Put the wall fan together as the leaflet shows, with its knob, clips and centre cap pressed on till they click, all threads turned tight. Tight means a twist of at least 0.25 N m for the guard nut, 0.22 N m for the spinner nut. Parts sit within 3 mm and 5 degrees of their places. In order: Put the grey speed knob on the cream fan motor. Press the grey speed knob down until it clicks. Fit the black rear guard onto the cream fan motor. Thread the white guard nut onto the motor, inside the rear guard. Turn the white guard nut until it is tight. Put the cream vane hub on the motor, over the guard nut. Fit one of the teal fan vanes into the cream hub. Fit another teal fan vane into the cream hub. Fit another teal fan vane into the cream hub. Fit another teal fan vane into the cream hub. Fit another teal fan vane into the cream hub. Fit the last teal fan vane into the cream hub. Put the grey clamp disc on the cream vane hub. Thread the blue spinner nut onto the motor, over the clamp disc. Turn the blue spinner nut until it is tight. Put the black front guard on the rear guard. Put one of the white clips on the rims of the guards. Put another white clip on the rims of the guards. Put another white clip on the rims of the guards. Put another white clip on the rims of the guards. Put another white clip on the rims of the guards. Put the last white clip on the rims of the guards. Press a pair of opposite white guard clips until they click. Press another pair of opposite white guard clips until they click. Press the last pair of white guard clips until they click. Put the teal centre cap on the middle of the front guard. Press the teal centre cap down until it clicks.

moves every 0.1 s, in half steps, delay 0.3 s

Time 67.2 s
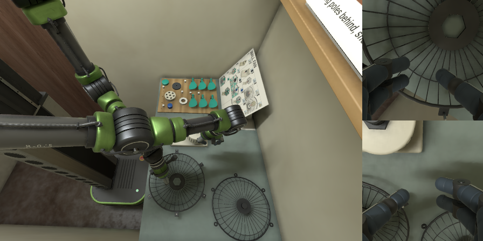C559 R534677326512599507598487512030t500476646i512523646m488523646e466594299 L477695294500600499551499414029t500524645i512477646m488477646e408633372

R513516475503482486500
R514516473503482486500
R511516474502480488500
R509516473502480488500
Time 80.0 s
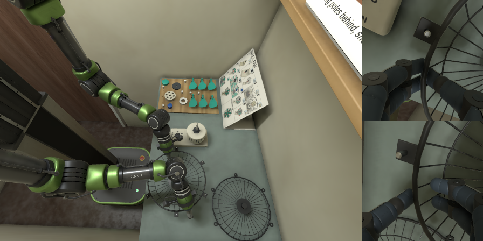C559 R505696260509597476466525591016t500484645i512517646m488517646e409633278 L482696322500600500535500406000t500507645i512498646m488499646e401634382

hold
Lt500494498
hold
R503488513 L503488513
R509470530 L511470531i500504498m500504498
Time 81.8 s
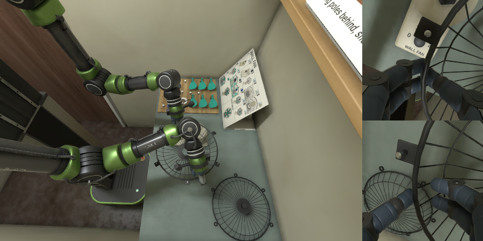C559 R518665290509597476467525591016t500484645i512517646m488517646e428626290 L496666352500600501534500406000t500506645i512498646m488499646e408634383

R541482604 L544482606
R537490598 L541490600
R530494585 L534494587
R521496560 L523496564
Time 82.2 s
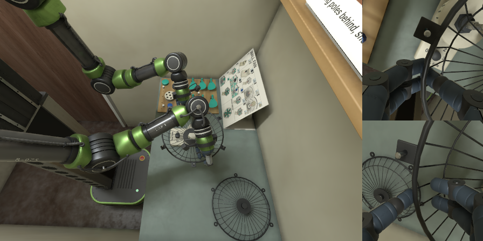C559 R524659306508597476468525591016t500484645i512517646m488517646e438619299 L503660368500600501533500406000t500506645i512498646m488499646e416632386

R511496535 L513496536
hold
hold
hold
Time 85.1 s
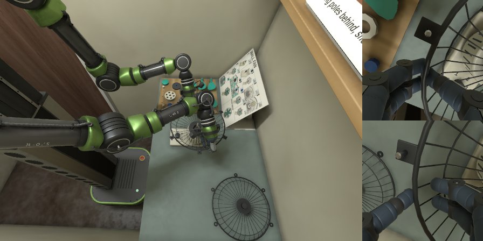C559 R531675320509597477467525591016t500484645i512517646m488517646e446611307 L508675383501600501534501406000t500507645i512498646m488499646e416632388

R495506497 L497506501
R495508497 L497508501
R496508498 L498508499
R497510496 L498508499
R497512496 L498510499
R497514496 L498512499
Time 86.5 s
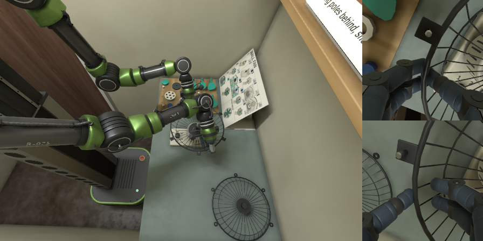C559 R531680321509597476467525591016t500484645i512517646m488517646e447610307 L508680383501600501534501406000t500507645i512498646m488499646e416632388

R497496496 L498498499
hold
hold
hold
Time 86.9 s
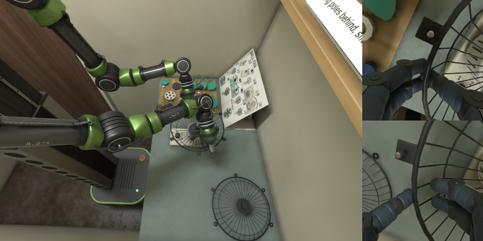C559 R531680321509597477467525591016t500484645i512517646m488517646e447610307 L508680383501600501535501406000t500506645i512498646m488500646e416632388

hold
hold
Lt500497499i500501500m500501500
hold
Lt500498499m500500499
Li500502499m500501499
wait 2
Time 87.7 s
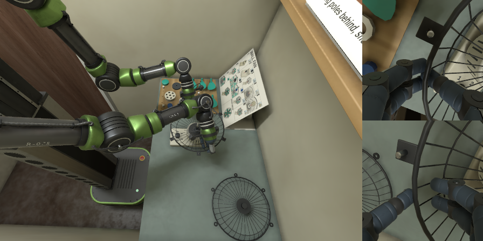C559 R531680320509597476467525591016t500484645i512517646m488517646e447610307 L508680383501600501535501406000t500507645i512498646m488499646e416632388

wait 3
R496496498 L498494499500502500500m500501500
R496492498 L498490499
R496490498 L498486499
R497488496 L496486498
R497490496
hold
hold
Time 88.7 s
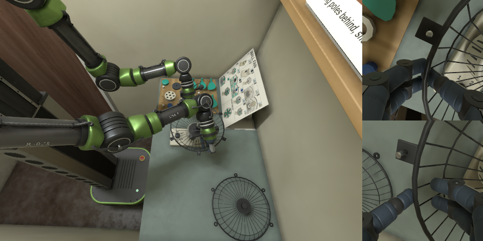C559 R531679321509597476467525591016t500484645i512517646m488517646e446611307 L508679383501600501534501406000t500507645i512498646m488499646e416632388

hold
L498496499
hold
hold
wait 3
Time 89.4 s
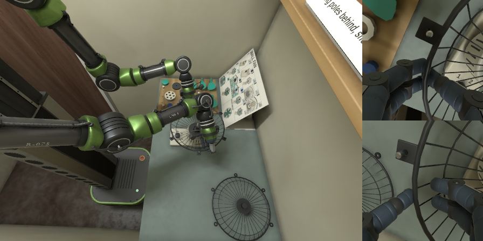C559 R531678320509597476467525591016t500484645i512517646m488517646e446611307 L508679383501600501534501406000t500507645i512498646m488499646e416632388

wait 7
R496500498 L496498498
R495504497498502499500 L497504496
R493506496 L497506496
R494506495 L497506496
R496506495 L496504498t500494498i500503499m500503499
L496504498t500493497i500504498m500504498
R496502498
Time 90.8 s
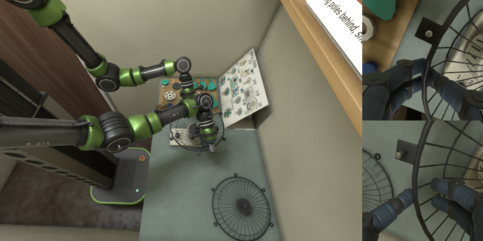C559 R530679320509597476468526591016t500484645i512517646m488517646e446611307 L508680383501600501534501406000t500507645i512498646m488499646e416632388

R496502498 L498502499
R497504496 L498502499
R497504496 L498502499
R499504497 L498502499m500503499
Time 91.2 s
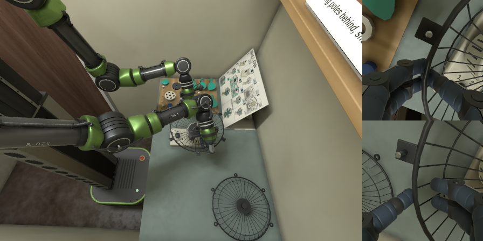C559 R530680320509597476468526591016t500484645i512517646m488517646e446611307 L508680382501600501534501406000t500507645i512499646m488500646e416632388

hold
R496500498 Lt500495498i500503499
R496498498 Lt500494498
Li500504498m500503498
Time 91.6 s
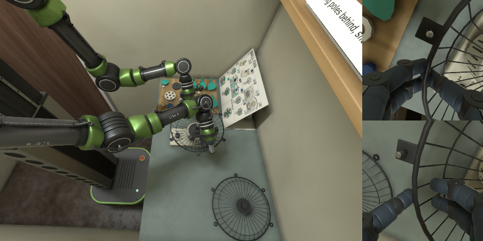C559 R530680320509597476468525591016t500484645i512516646m488517646e447610307 L508681383501600501534501406000t500506645i512499646m488500646e416632388

Li500504498
Lt500494497
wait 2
R497498496500500500500t500507498
Rt500505499i500498500m500497500 Lt500498498i500500499m500499499
Rt500498500i500503501m500503501 Lt500508500i500489501m500488501
R495498497t500491500i500507501m500507501 Lt500517501i500484501m500484501
Rt500490500i500508501m500508501 Lt500519501i500479501m500479501
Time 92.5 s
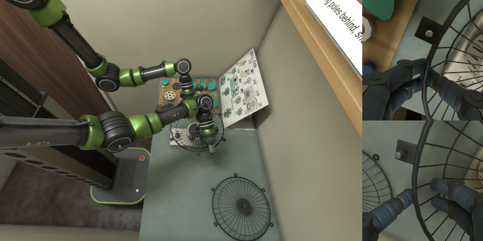C559 R530680320509597476468525591016t500484645i512516646m488517646e447610307 L508681382501600501534501406000t500506645i512498646m488500645e416632388

Ri500507500m500507500 Lt500515500m500484500
Ri500503500m500503500 Lt500506500
Rt500499500 Li500496500
Lm500498501
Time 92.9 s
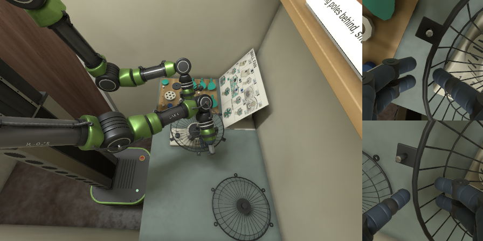C559 R530680320509597476468525591032t500475645i512524647m488524647e446610307 L508681383501600501534501406028t500525645i512479647m488480646e416632388

L498496499
R498496499
R498476499 L498482499
R497448496 L498466499
R475436483504502497500 L498452499
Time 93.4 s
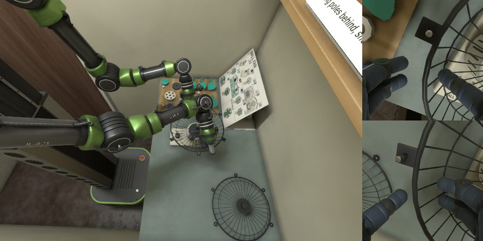C559 R530680320509597476468526591034t500474646i512525646m488525647e446610307 L508681383501600501534501406034t500526646i512475647m488475647e416632388

R443440462508502493500 L496448498
R411456441514504491500 L497458496
R389470427514504489500
R380488418516506490500
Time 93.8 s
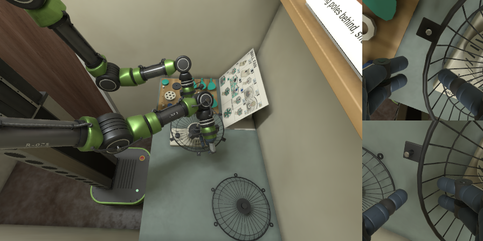C559 R529673319509597477468525592034t500474646i512525646m488525647e441615304 L508676383501600501534501406034t500526646i512475647m488475647e416632388

R380504413517506489500
R385516409517506489500 L498498499
R389524406515506488500
R392522404515506488500
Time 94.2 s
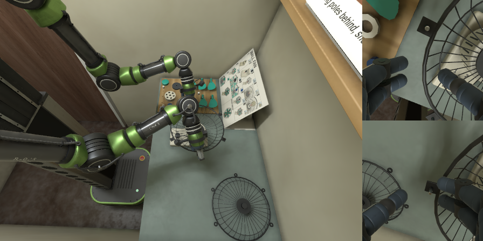C559 R512669308515598485472519594034t500474646i512525646m488525647e421629291 L508672382501600501534501406034t500526646i512475647m488475647e417632388

R393520402515504488500
R393516402514504487500
R393516402514506487500
R391516406514506487500
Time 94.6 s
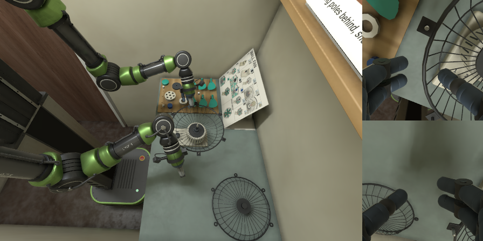C559 R495673294521597494476512596034t500474646i512525646m488525647e398634278 L508672382501600501534501406034t500526646i512475647m488475647e417632388

R392520408514508487500
R403520423513506489500
R418518440510506489500
R444510460506504492500
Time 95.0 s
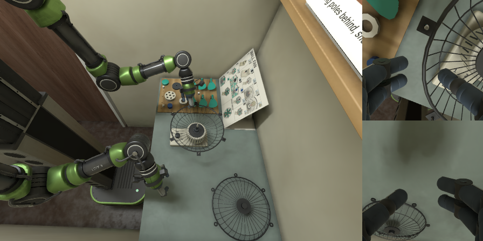C559 R479675278528596501479505598034t500474646i512525646m488525647e374633270 L508672382501600501534501406034t500526646i512475647m488475647e417632388

R468506479
hold
hold
hold
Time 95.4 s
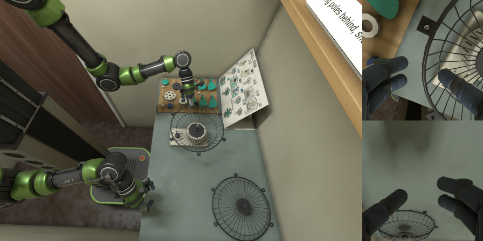C559 R466678269533594506482501598034t500474646i512525646m488525647e359628270 L508672382501600501534501406034t500526646i512475647m488475647e417632388

hold
hold
hold
R498492499e502494501 L497492501e502492501
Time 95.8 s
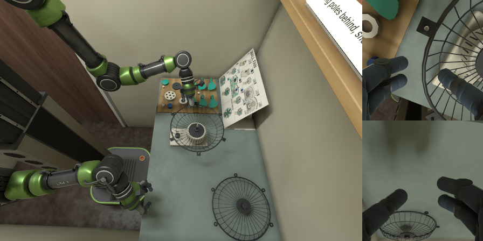C559 R466678268534594506482501598034t500474646i512525646m488525647e358628270 L508672382501600501534501406034t500526646i512475647m488475647e417632388

R498478499e502480501 L497478501e502478501
R498458499e502462501 L498458499e502462501
R497444501e502450501 L498444499e504450500
R497440501e502446501 L498438499e504444500
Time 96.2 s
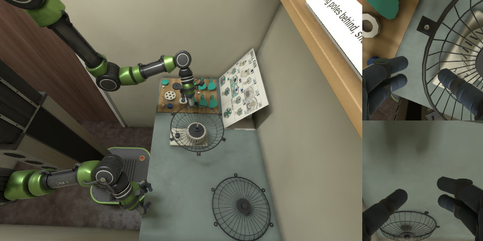C559 R466677268534594505482501598034t500474646i512525646m488525647e358627270 L508671382501600501534501406034t500526646i512475647m488475647e417631388

R497446501e502444501 L497444501e502444501
R498460499e502456501 L497460501e502454501
hold
hold
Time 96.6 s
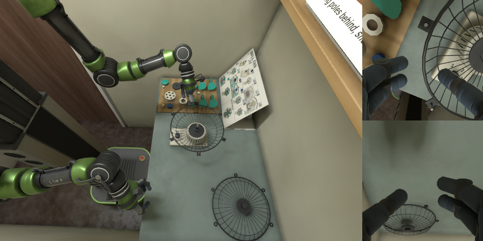C559 R466668268534594505482501598034t500474646i512525646m488525647e358619270 L508662382501600501534501406034t500526646i512475647m488475647e417623388

hold
hold
L498498499 B500499500
B497492500
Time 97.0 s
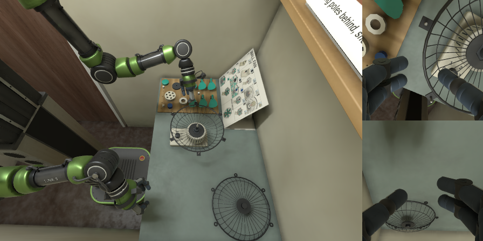C559 R466666268534594505482501598034t500474646i512525646m488525647e358616270 L508660382501600501534501406034t500526646i512475647m488475647e417619388

B493482500
R496500495 B490478500
B493483500
hold
hold
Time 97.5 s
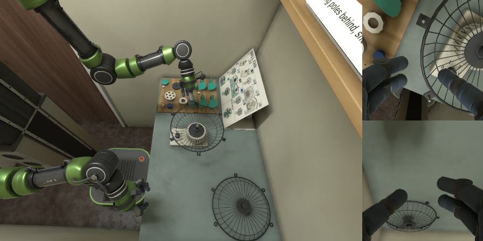C559 R464666265534594505482501598034t500474646i512525646m488525647e355615264 L507660379501600501534500406034t500526646i512475647m488475647e414619382

hold
hold
hold
hold
